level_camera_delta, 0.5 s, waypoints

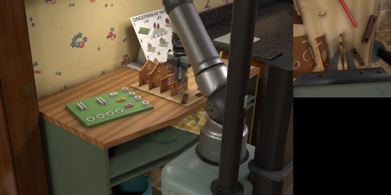R 142 680 1620, 0 100 0, 75 0 -66, 22. Base. Camera 748, 0 43 90, 100 1 0

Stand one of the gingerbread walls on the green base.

R500505500500500500478
